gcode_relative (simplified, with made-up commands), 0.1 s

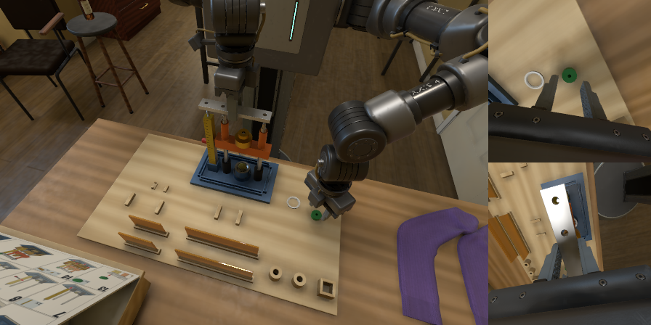R 417 3 1070, 0 0 -100, -100 0 0, 27. L 489 251 862, -5 5 -100, 71 70 0, 37. Base. Camera 829 128 1442, -59 -14 -80, -26 96 2

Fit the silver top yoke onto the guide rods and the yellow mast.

T1 G91 G1 X0.2 Y0.2 Z-3.5 A0.0 B0.0 C0.0 S19.3
T2 G91 G1 X0.2 Y0.2 Z-9.3 A0.0 B0.0 C0.0 S43.9
